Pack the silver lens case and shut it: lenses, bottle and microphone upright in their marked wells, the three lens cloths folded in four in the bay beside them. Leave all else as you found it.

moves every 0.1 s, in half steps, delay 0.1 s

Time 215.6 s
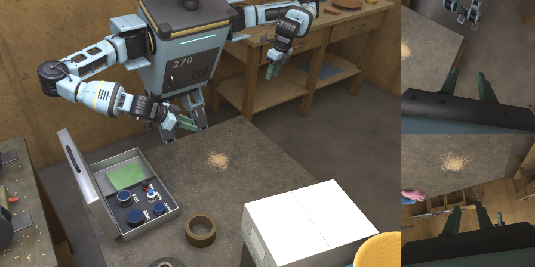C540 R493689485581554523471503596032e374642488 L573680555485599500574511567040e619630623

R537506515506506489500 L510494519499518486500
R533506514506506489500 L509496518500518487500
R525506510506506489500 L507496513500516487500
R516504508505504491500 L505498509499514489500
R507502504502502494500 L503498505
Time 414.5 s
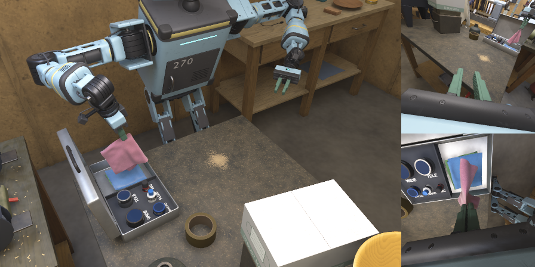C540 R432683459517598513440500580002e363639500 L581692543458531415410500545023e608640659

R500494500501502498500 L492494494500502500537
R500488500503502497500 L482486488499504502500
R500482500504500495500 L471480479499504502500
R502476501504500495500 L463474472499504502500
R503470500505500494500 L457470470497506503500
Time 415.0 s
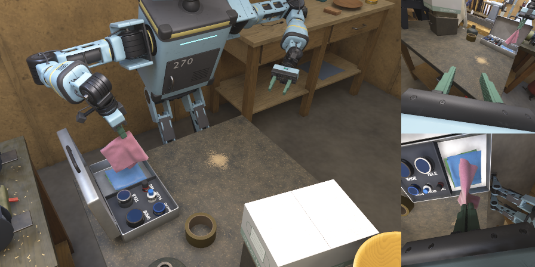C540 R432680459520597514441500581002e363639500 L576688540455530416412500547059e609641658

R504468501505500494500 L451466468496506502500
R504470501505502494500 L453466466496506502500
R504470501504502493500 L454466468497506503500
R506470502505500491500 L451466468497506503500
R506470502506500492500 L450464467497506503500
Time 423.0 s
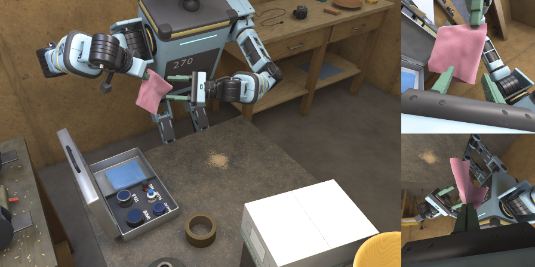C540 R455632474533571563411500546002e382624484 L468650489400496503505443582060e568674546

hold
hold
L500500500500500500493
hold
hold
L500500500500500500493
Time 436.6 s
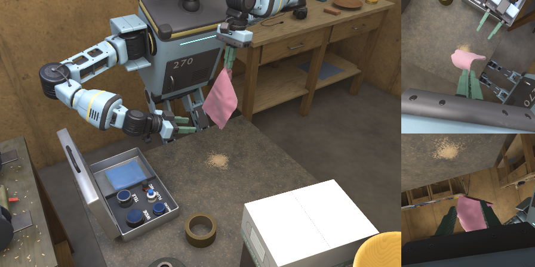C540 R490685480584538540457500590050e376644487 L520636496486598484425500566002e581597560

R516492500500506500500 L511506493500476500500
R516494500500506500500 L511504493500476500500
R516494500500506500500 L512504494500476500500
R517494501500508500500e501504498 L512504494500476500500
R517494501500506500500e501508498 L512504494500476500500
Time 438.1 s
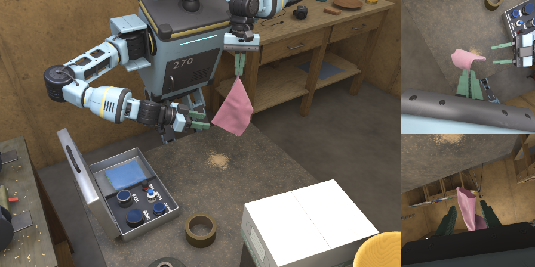C540 R504681480589538526472500596050e381644483 L529640491498598479400500510002e580594562

R512500502500504500500 L508502496500486500500
R507500501 L505502497500488500500
R503500500500502500500
R501500498
hold
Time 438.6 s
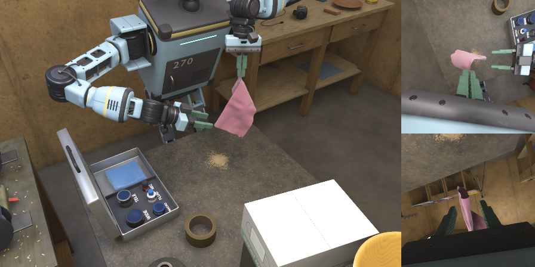C540 R506681480590537523475500597050e383643482 L531641490500598479400500499002e579594562

hold
hold
hold
hold
L499500502
hold
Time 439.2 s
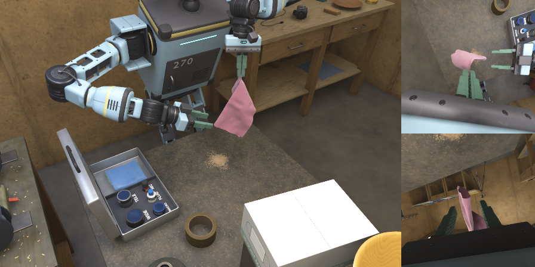C540 R506681480590537523475500597050e383643482 L531641490500598479400500500002e579594562

hold
hold
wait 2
R510504503
R521508506
R524510509
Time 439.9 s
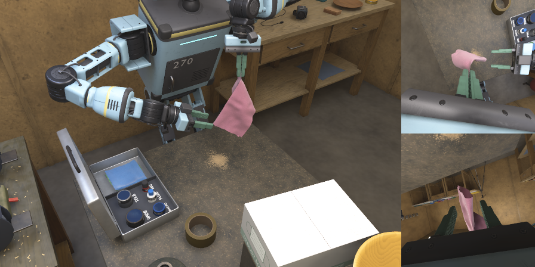C540 R507681480590537523475500597050e384643481 L530641491500598479400500500002e579594562

R522510508
R522510508
R522508508
R522508508
R521508506
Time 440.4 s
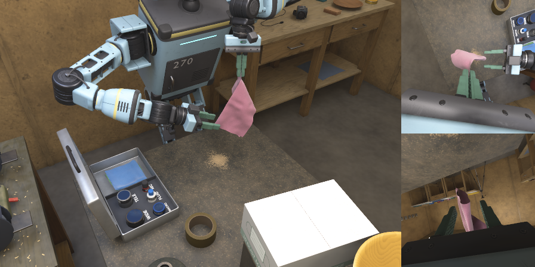C540 R513684482590537523475500597050e390644478 L531641491500598479400500500002e579594562

R513506503
hold
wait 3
R500500500
hold
R500500500499500502493
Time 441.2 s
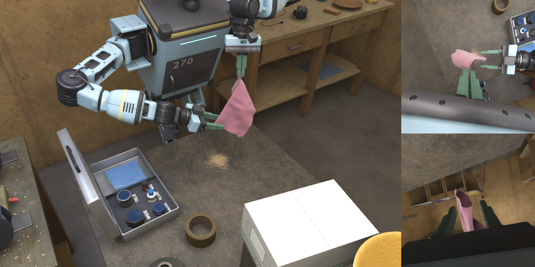C540 R516685483590537523475500597050e393644476 L531641491500598479400500500002e579594562

hold
R500500500500500500493
hold
R500500500500500500493
R500500500
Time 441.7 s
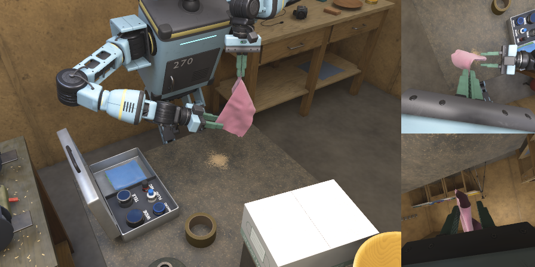C540 R516685483590538523475500597030e393643476 L531641491500598479400500500002e579594562

R500500500500500500493
hold
R500500500500500500493
hold
R500500500500500500494
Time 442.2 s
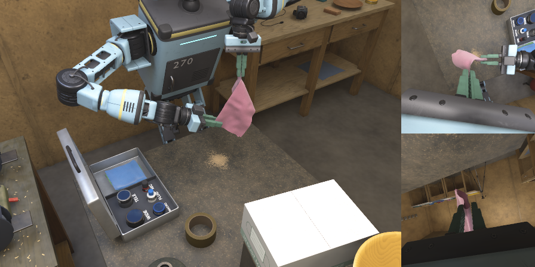C540 R516685483590538523475500597015e393643476 L531641491500598479400500500002e579594562

hold
R500500500500500500497
hold
R500500500500500500497
hold
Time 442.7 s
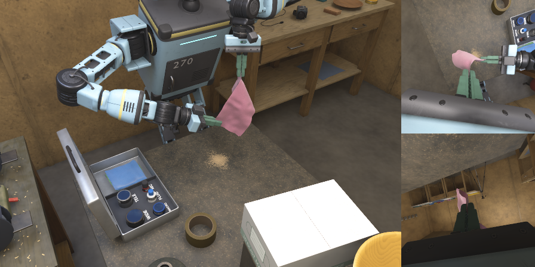C540 R516685483590538523475500597002e393643476 L531641491500598479400500500002e579594562

hold
R500500500500500500504
hold
hold
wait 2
R501500493497498503500 L507504498497504500500
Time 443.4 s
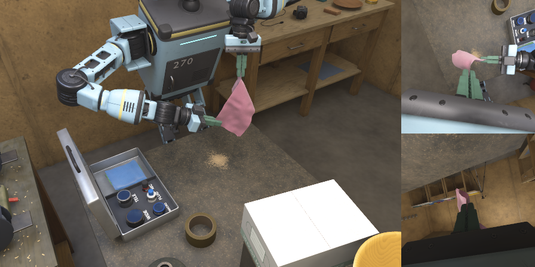C540 R516685483590538523475500597002e393643476 L531641491500598479400500500002e579594562

R500502487496498507500 L514508496496508502500
R501502483496498512500 L519512495495510503500
R502500481494496513500 L521514494495514503500
R502502478493496515500 L522516492495516503500
R501502477495496516500 L522518489495516503500
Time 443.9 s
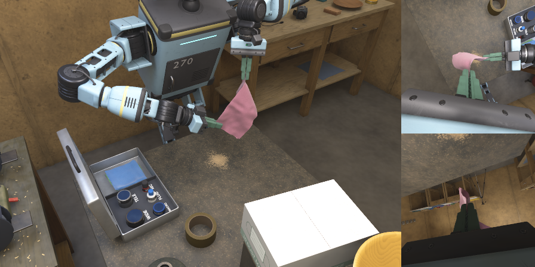C540 R516685479585547524472502596002e396639475 L535644489496597475400498510002e584596564

R500502474495496516500 L524522489495516503500
R500502474493496518500 L524524489492518504500e525520510
R501502473490496518500e528464494 L524526489492518504500
R501504473490496518500e532462495 L524526489492520504500
R501504470492494519500 L525528485492522504500
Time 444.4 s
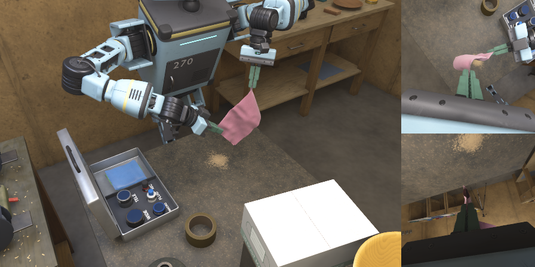C540 R516686472576561523468503595002e402631473 L541650486488595470404496526002e591603566

R501506470491494521500 L525534485492522504500
R501508470491496521500 L525536485493520505500
R502504468491496521500 L525536485492520504500
R501508467492494522500 L524540483491522505500
R501508467491494521500 L522542482491522505500
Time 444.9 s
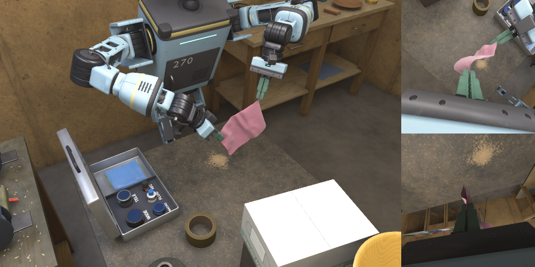C540 R517687464561576521463504593002e411623472 L548659482478592467411495546002e598612567

R502510468491494521500 L522544482492522504500
R501510470491494521500 L521544484492522504500
R501512470491494521500 L520546482492522504500
R501512470491496521500 L518546481492522504500
R501512470492496519500 L516548480492520504500
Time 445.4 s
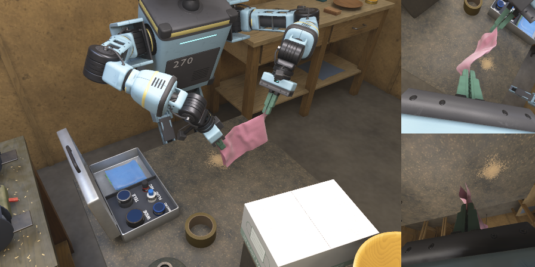C540 R517690455544588517457503590002e423620471 L554671477467588466423496564002e602625567

R501512473492494519500e538506498 L515548481493520505500
R501512473492494519500 L512546482493520505500
R500512474492496516500 L512546482492518504500
R503508474490496515500 L512540482492516504500
R501514477492496516500 L510544485495516503500
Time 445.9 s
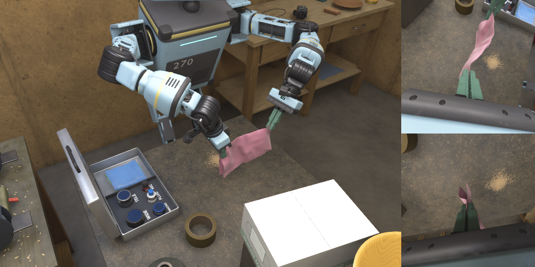C540 R517693447527596512453502588002e434620471 L558684471457584467436498577002e602637565

R502512478495496516500 L508540484493516502500
R501510480494496513500 L505536484493514502500
R501508483494496511500 L504534485496512502500
R500506487495498509500 L504528488496510502500
R499504492 L501516493
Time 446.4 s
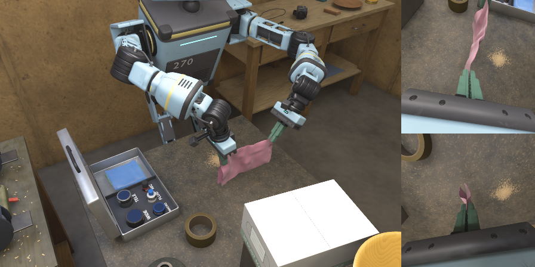C540 R518696442514599507450501586002e444621472 L559694467450581469448500585002e599646561

L501504498500502500500
R500500500 L500500500
hold
hold
hold
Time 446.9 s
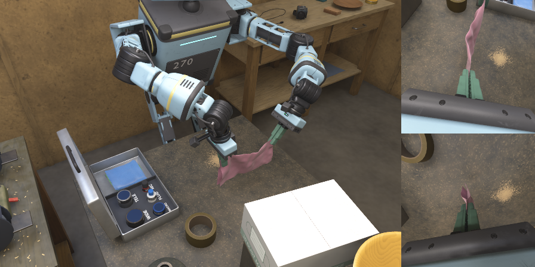C540 R517697442513599507450501586002e445621472 L559696467449581470449500586002e598648560

hold
hold
hold
hold
hold
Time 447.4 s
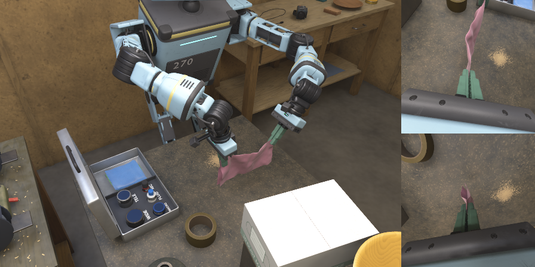C540 R517697442513599507450501586002e445621472 L559696467449581470449500586002e598648560

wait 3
R498506499500498503500 L502506501
R498514499 L502514501
R499520502 L502520501
R497524500498500499500 L500524503498502499500e499504502
R497526500e488520496 L500526503
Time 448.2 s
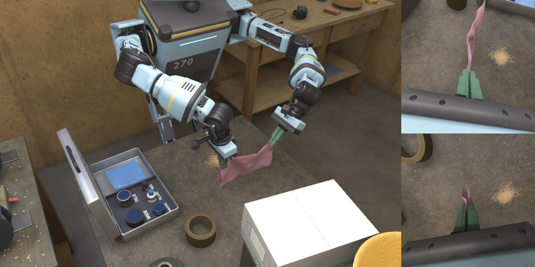C540 R517700441512599507449500586002e446623472 L560699467449581470449500586002e598649560

R496526502498500499500e488524493 L499526504498500499500
R494528508498500499500 L495530509498500499500
R493522512497500497500 L493522512
R489518520497500497500 L490520518497500497500
R487518523497500497500 L487520523497500497500
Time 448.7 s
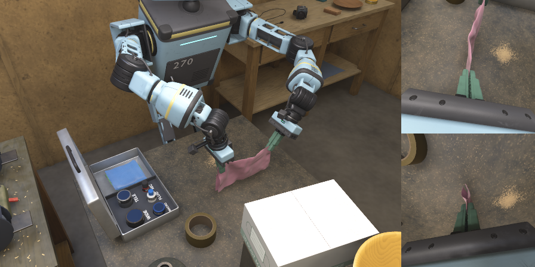C540 R516707443513599505449503586002e443627471 L559706469450581468449503586002e599652562

R487518523 L487518523496500499500
R486518520498500499500 L488520521
R486518520497500497500e475510495 L488520521498500499500
R487516523497500497500e475510495 L487516523497500497500
R487518523496500499500e481504498 L487516523497500497500
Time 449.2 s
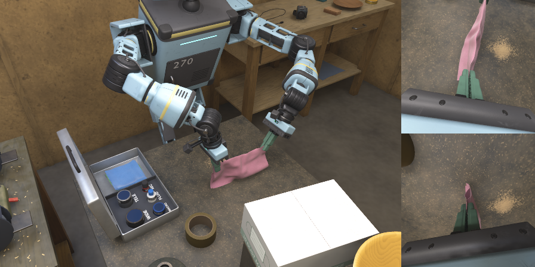C540 R512711449515599502449506586002e437627470 L555711475452581466449506586002e603654567

R487518523496500499500e486500499 L487520523497500497500
R488514521497500497500e484494500 L488516521496502499500
R485516521497500497500e483500499 L487516523496502499500
R485518521497500497500e481508498 L487518523497500497500
R488518521497500497500e480516496 L485518521497500497500
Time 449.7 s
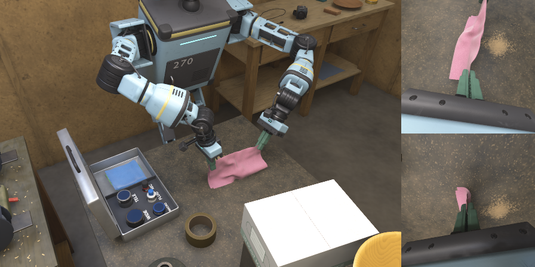C540 R508716456517599498449510586002e432627469 L552716481453580463450510586002e606655572

R488516521497498497500e484514497 L488518521497500497500
R488518521e486510499 L488520521497500497500
R488518521496500499500e486512499 L486518520496500499500
R486522520e484524497 L488522521
R486518520497500497500e478520498 L489518520497500497500
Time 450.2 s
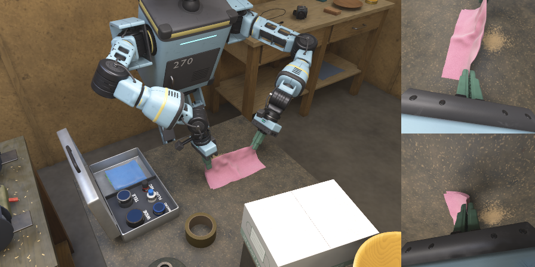C540 R505721461519598495449514585002e428631469 L548721487455580460450514585002e608656575

R488518521 L489518520
R488520521498500499500e486518499 L486520520498500499500
R489520520498500499500e483528499 L488520518498500499500
R489518517498500499500e484528500 L490520518498500499500
R490516515498500499500e484524500 L492516516
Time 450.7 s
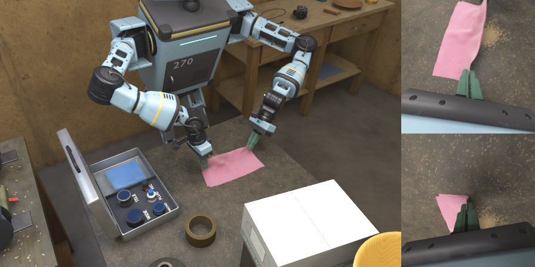C540 R502727467520598494449516585002e423637468 L545726492456580459450517585002e609658577

R493514512e487522500 L493514512
R495510509e492518501 L495512509498500499500
R497504503 L497504503
hold
hold
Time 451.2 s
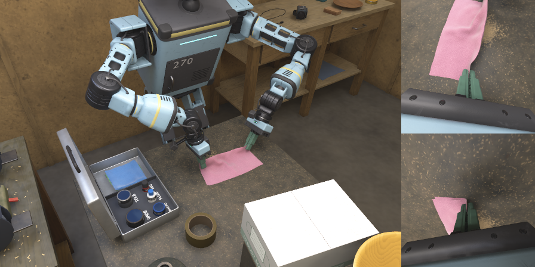C540 R500729469521598493450517585002e420641469 L544729495457580458450518585002e609659578

hold
R500500500500500500532 L500500500500500500532
hold
hold
hold
hold
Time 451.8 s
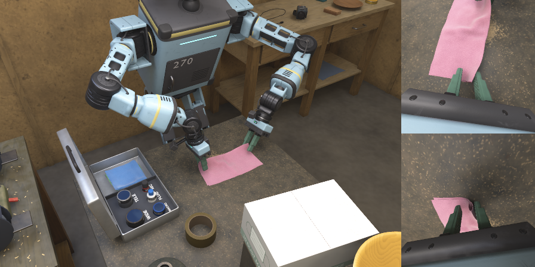C540 R500729469520598493450517585034e420642469 L543729495457580458450518585033e609659578

hold
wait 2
R497496500 L503498503
R494492501 L503494505
R492486501 L505490507
R490484502 L505488509
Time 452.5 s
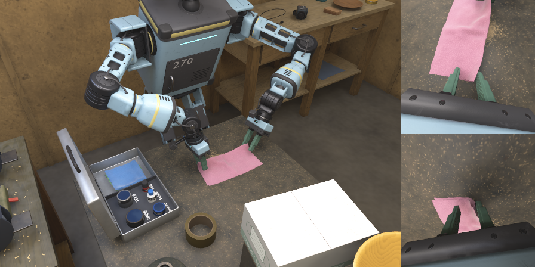C540 R499728469520598493450517585034e419641469 L544728496457580458450518585034e609659579

R492480504 L507486511
R493478502 L510486510
R497474500499498502500 L510486510
R500474500499496502500 L510486510
R503474500499492502500 L510484510
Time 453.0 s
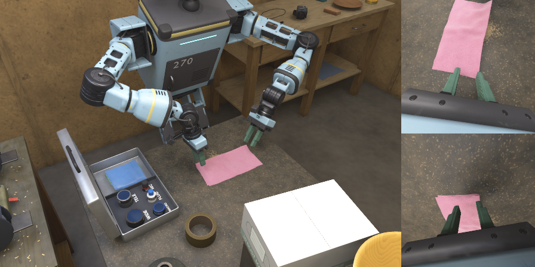C540 R498722470520598493449517584034e416638469 L546725499457580458450518585034e611657582

R502474501499486502500 L508484509500500503500
R503474500499480502500 L509482508499500504500
R503478500500478503500 L511482506499502504500
R507482501499476504500e508484499 L509484505499502507500
R513484500499474504500e518484500 L511484506499500507500e507492516
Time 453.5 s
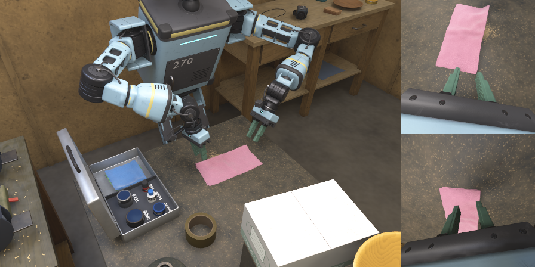C540 R498715470519598495435517575034e416635469 L549720501454578458450517585034e613655587

R519486502499472504500 L511482506499500507500e507492516
R523486503497472503500 L511480506498500509500e508496519
R526490503498470506500 L509486508498500509500
R529488503498468506500 L508482506498502509500
R527492504499468504500 L509484508500502510500
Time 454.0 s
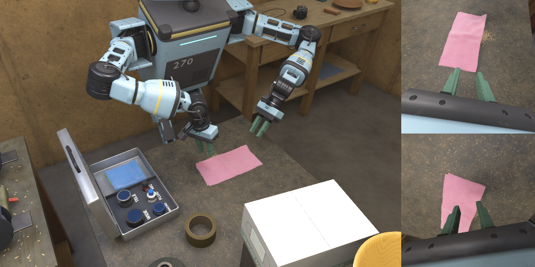C540 R504711471516599498417514554034e422632469 L552715502448574457449514585034e615654592

R526496503499468504500 L509484508498502512500
R526498503496466505500e536494501 L509484508498500512500
R525502505496466505500e537496502 L511484506497500510500
R525504505498466506500e537502502 L511484509497502510500
R525506505499466504500e537506502 L511484509498502512500
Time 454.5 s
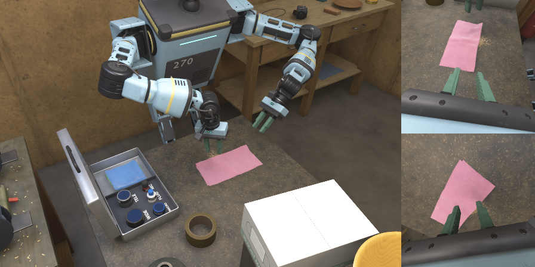C540 R511711471511599500404511524034e432632469 L555710504441567456449510585034e617655597

R526510506499466504500 L509486508498500512500
R527508504497468503500 L511482506498500512500
R525510505498468506500 L509484508500502510500
R523512503498468506500 L511484509498502512500
R522514505497470503500 L510484510498500512500
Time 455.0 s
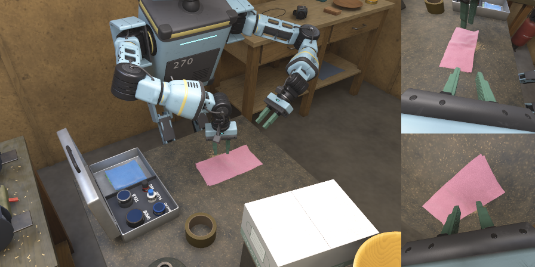C540 R518713473506600501400506493034e441634470 L557706507433560456449506586034e617657603

R519514502497472503500 L508486509498500509500
R516512503499472504500 L509484508498500509500
R516516503499474504500 L509484508500502510500
R513520503497476503500e523506506 L509484508498502509500
R512520502497478503500e523506506 L509484508498500509500
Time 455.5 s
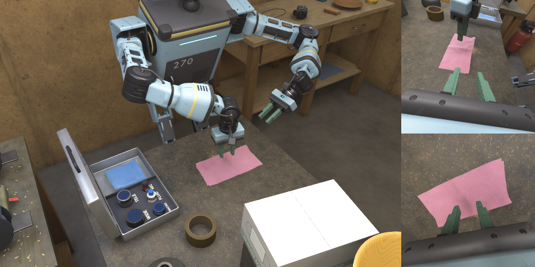C540 R523718474502600501406502467034e449637471 L560702509428553456449502586034e618659607

R510520500499482502500e519510505 L510486510498500509500
R509522502500484503500 L508488509499500507500
R507516501499490502500 L506490505499500507500
R504512501 L503494503
L502496501500502503500
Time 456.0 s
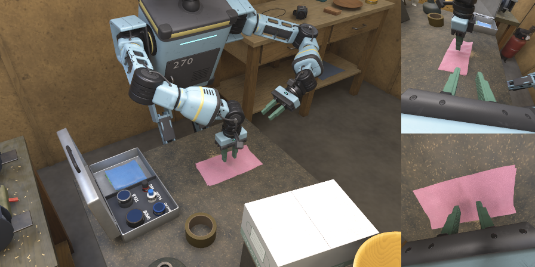C540 R526723474500600500411500454034e454640472 L562698511424547455449500586034e618659611

R500502500
hold
hold
R500500500500500500532
R499504502
R499508502
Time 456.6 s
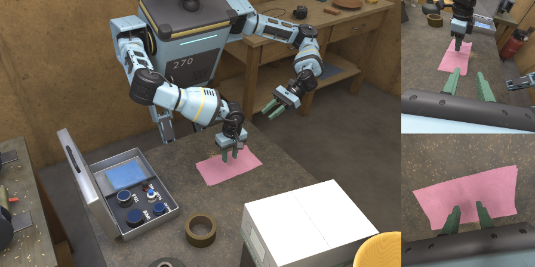C540 R526723474500600499411500454037e454640472 L562698511423547456450499586034e618659611

R496510502
R497510503
R499512502
R499512502
R499510502
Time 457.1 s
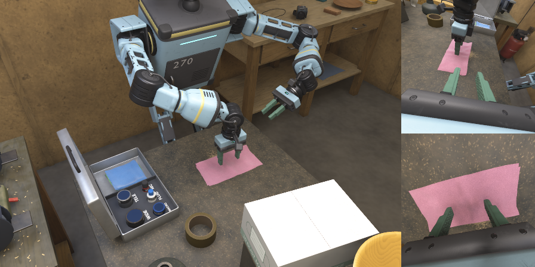C540 R525726474500600499411500454066e454642472 L562698511423547456450499586034e618659611

R500508500
R501510498
R500510500
R500510500
R500510500
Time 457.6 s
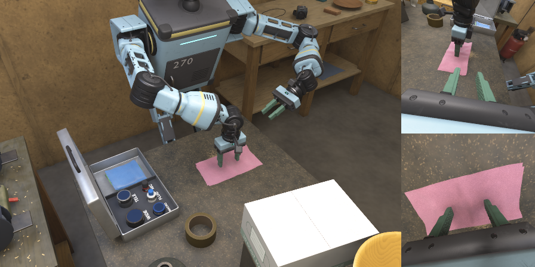C540 R525729475500600499411500454066e455643473 L562698511423547456450499586034e618659611

R500512500
R500510500
R500510500
R500510500
R500508500
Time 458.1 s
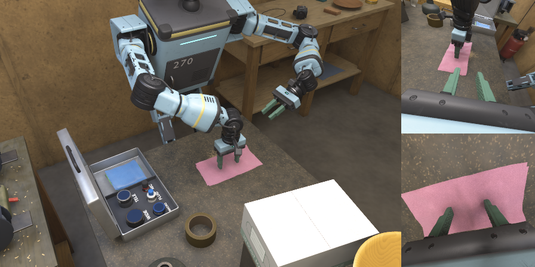C540 R525731474500600499411500454066e455645473 L562698511423547456450500586034e618659611

R500506500
R502506501
R500506500
R500500500
hold
hold
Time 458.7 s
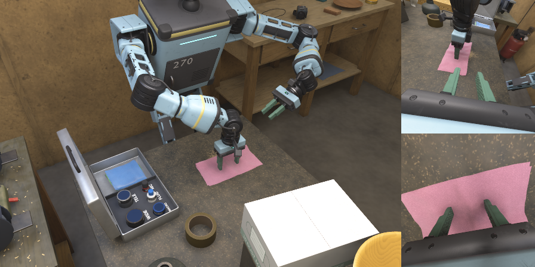C540 R525732475500600499411500454066e455646473 L562698511423547456450500586034e618659611

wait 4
R500504500
R500506500
R499508502
hold
hold
R500508500502500501493
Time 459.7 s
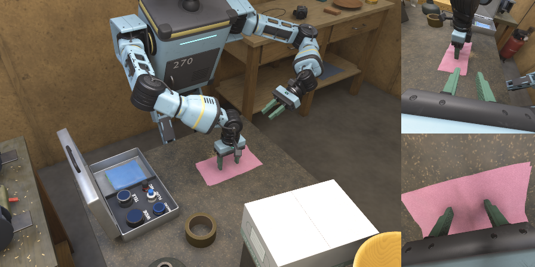C540 R525733474501600499411500454066e455646473 L562698511423547456450500586034e618659611

hold
R499506502499500502493
hold
R497506500500500500493
R497508500
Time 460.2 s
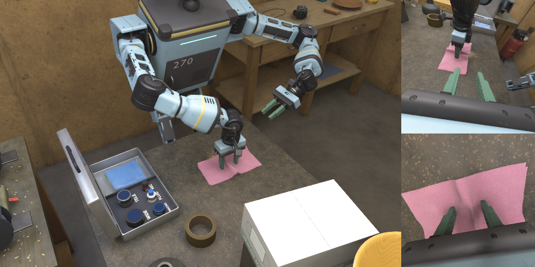C540 R526733475501600499411500454047e455646473 L562698511423547456450499586034e618659611

R498508499500500503493
R497506500
R497506500500500500493
hold
R498508499499500502493
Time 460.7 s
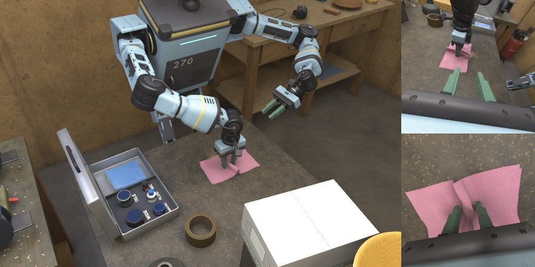C540 R525733475501600500411500454032e455646473 L562698511423547456450500586034e618659611

hold
R498506499502500501493
hold
R497508500500500500493
hold
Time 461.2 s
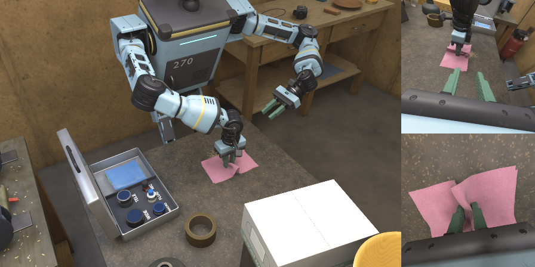C540 R526733475500600500411500454013e455647473 L562698511423547456450500586034e618659611

R497508500499500502495
hold
hold
R496506499
R496506499502500501497
R498508499
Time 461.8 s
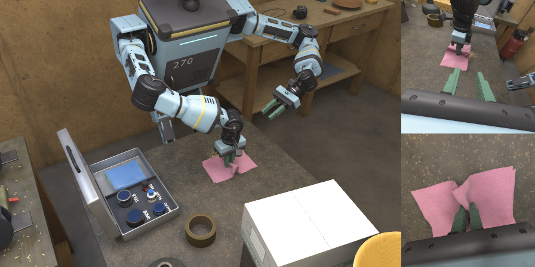C540 R525733475500600499411500454009e455646473 L562698511423547456450500586034e618659611

R498508499500500500497
R497508500499500502504
hold
R498506499
hold
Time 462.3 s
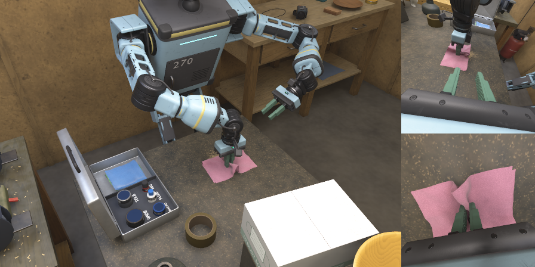C540 R526733475500600499411500454008e455646473 L562698511423547456450500586034e618659611

hold
R497508500500500500500
hold
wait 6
R498506499502500501532
hold
